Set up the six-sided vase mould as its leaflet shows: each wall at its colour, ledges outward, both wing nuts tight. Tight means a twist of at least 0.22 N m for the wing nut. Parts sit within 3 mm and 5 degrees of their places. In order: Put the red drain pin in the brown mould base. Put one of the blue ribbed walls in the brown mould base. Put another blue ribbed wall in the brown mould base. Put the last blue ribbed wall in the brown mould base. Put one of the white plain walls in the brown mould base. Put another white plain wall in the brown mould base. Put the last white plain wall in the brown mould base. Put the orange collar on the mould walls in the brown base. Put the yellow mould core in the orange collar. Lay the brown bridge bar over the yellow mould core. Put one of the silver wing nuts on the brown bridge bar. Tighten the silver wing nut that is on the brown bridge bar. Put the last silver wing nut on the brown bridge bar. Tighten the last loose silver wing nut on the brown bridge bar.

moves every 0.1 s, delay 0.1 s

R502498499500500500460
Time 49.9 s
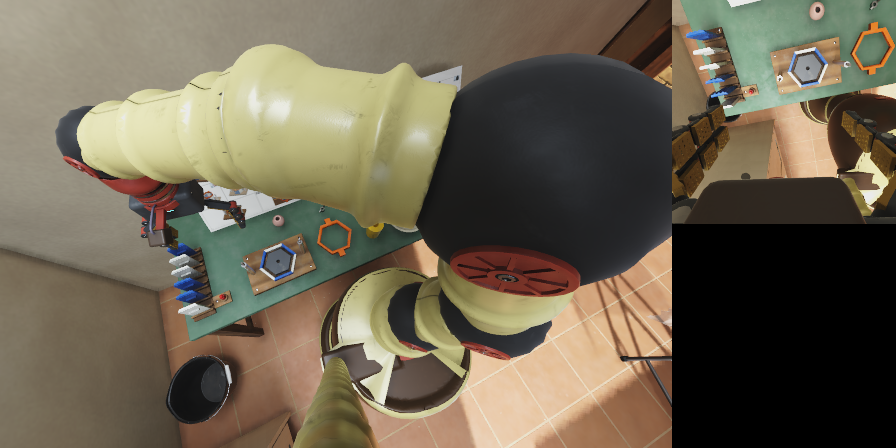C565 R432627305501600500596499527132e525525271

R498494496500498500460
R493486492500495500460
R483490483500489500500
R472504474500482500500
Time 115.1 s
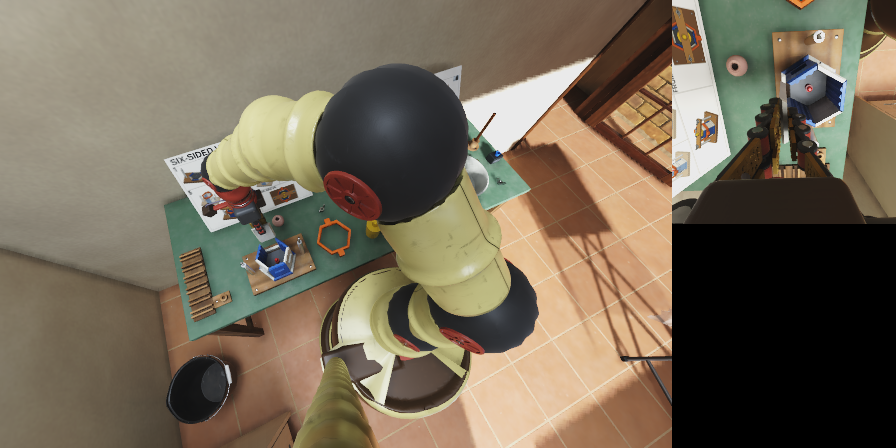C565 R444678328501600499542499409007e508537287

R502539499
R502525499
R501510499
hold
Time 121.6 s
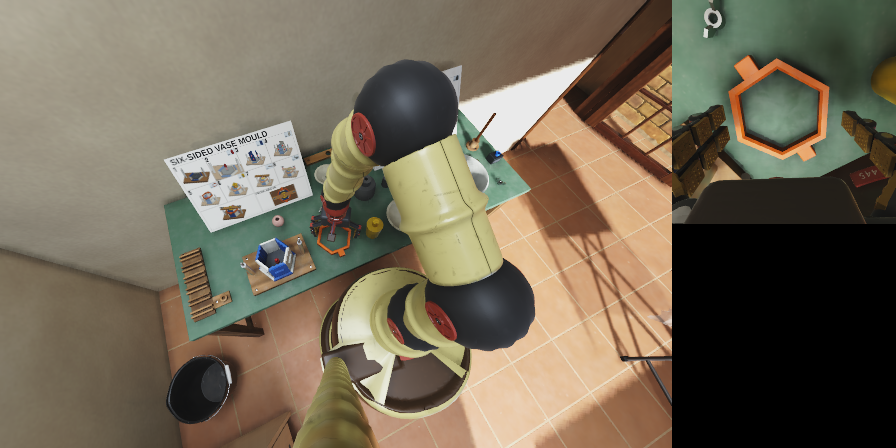C565 R500715341500600500599500488132e519549307

R496512496
R496516496
R499514498
R501509499
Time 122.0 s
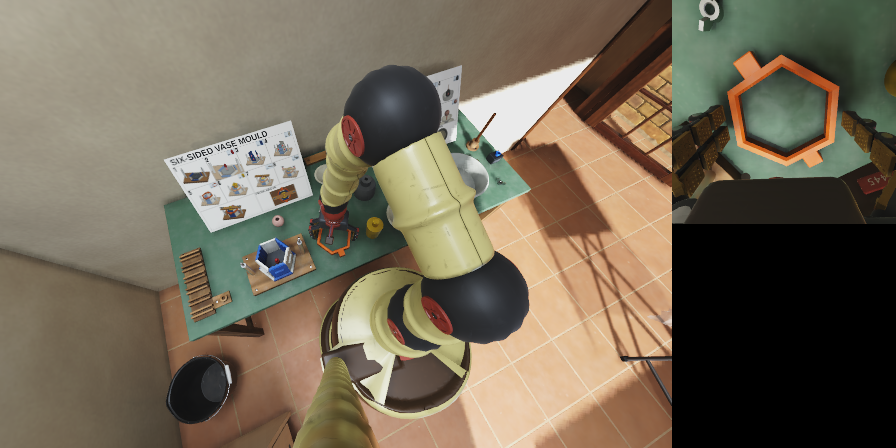C565 R499721340501600500599499488132e516553310

hold
hold
hold
R501498499500500500476
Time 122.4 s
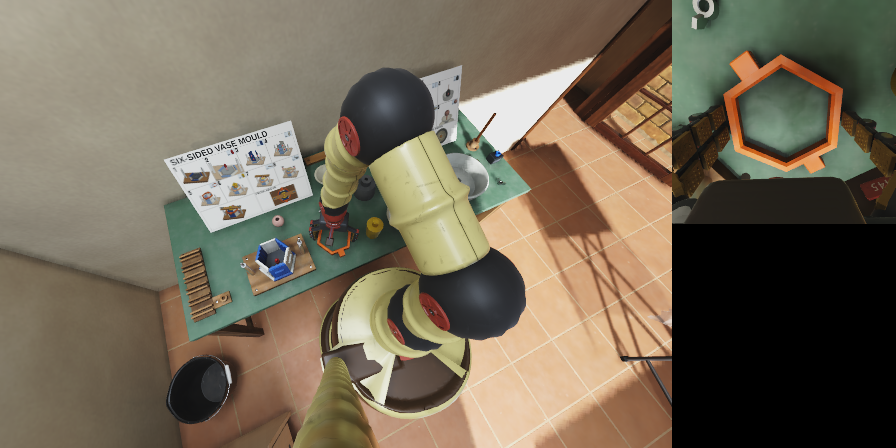C565 R499722340500600500599500488132e515553311

hold
R501499500
hold
hold
hold
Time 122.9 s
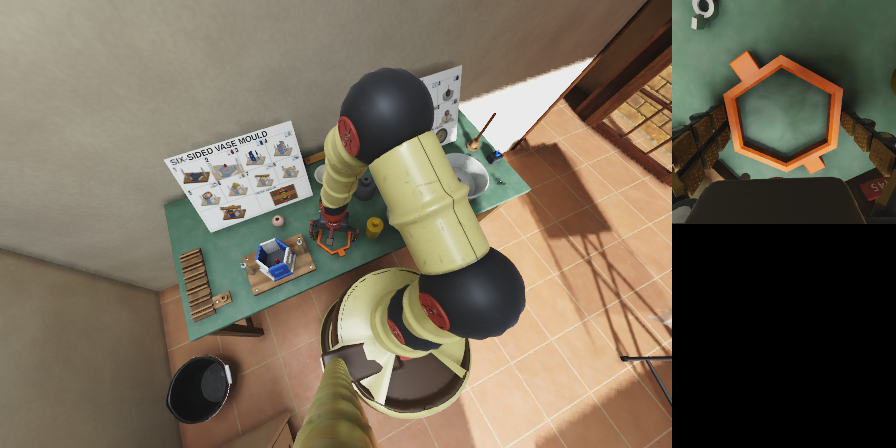C565 R499722340500600500599500488126e515554311

hold
hold
hold
hold
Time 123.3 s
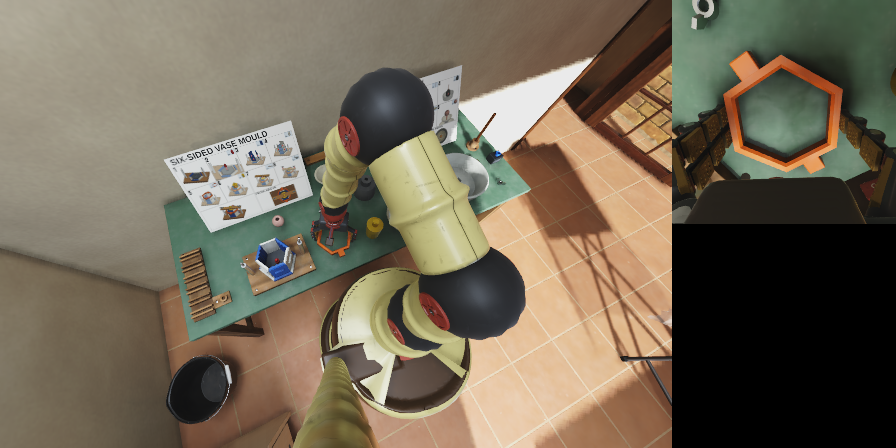C565 R499722340500600500599500488120e515554311

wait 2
R500483499
R500465498
R497448498
R495442495
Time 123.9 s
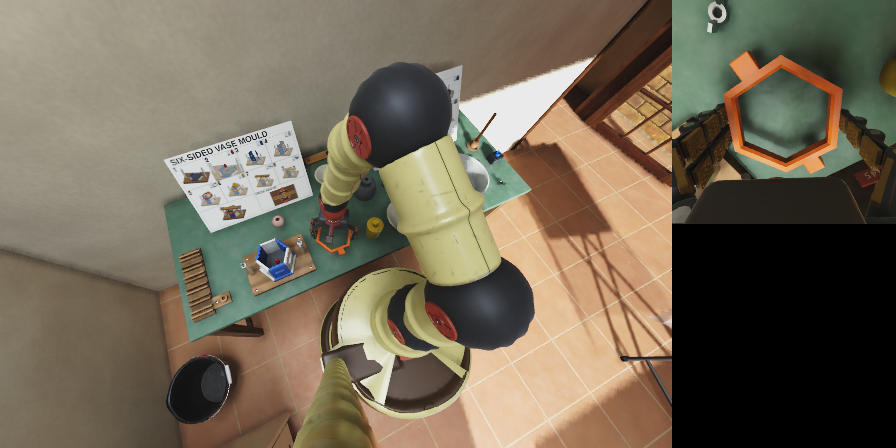C565 R498711339500600500599500488120e520546303

R488439494500499500500
R482440491
R475445487
R468450483
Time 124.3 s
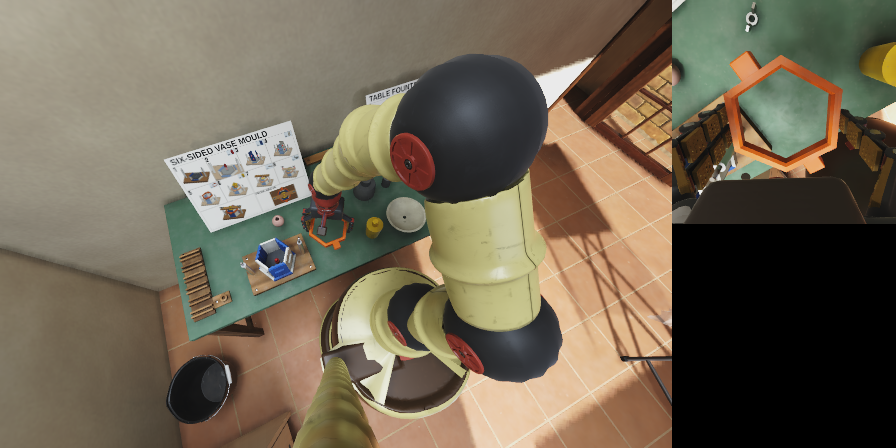C565 R491688336500600502599500489120e527534286

R461458479498499500500
R454466476
R450476473
R447484472
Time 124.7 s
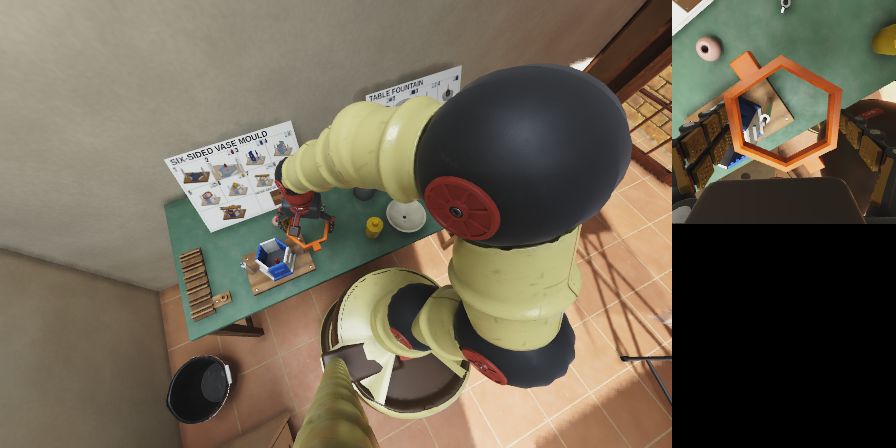C565 R474675328501600501599499490120e527531278

R446494471
R447504473
R456521477
R468535483499499502500
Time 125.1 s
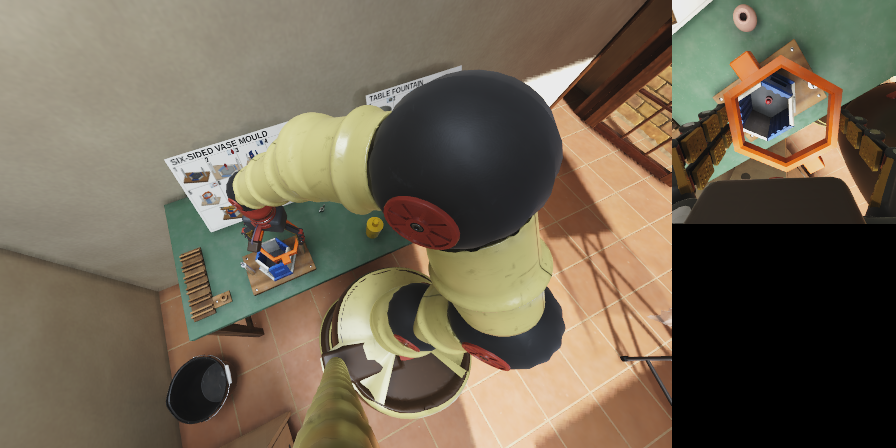C565 R454676318502600501599498490120e517533280

R483537490
R494529495
R500515498
hold
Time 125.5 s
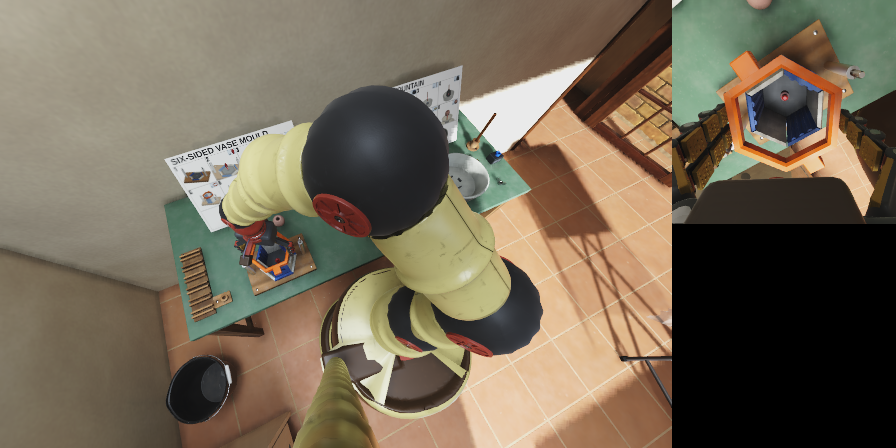C565 R450689315501600500600499491120e508538283

hold
hold
hold
hold
